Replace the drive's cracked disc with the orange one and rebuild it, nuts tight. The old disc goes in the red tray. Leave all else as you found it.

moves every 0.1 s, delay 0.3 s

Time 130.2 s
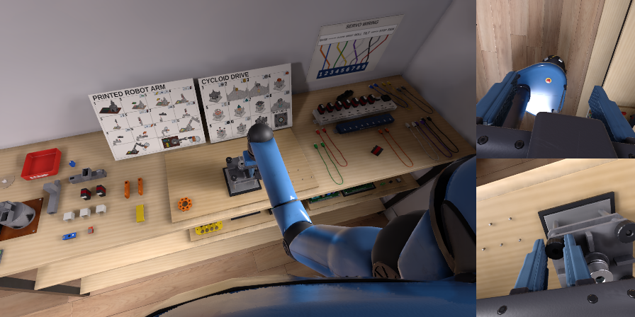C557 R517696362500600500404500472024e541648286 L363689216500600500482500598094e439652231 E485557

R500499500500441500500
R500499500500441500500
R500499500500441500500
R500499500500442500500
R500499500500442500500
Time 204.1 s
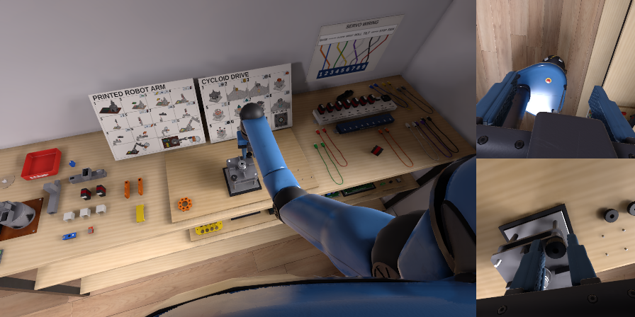C557 R512695383500600500599500511030e535638306 L363689216500600500482500598094e439652231 E485557

R500500500500559500500
R500500500500558500500
R500499500500558500500
R500499500500559500500
R500500499500559500500
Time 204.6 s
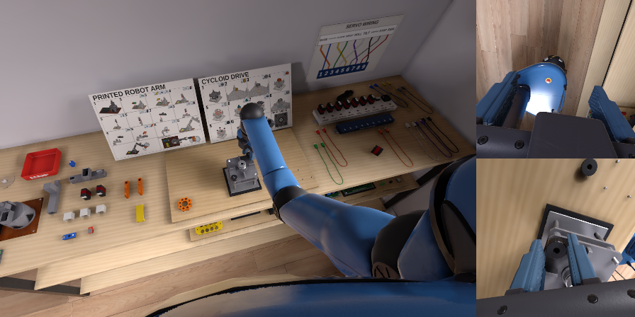C557 R512695383500600500559500419030e535638306 L363689216500600500482500598094e439652231 E485557

R500500499500558500500
R500500500500559500500
R500500500500559500500
R500499500500558500500
R500499500500558500500
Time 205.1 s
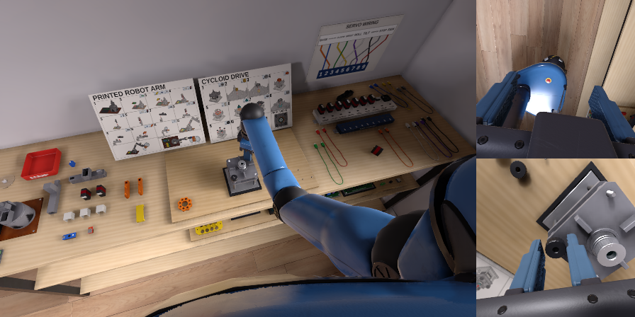C557 R512695382500600500454500411030e535638306 L363689216500600500482500598094e439652231 E485557

R500500500500559500500
R500500500500559500500
R500500500500558500500
R500500500500558500500
R500500500500559500500
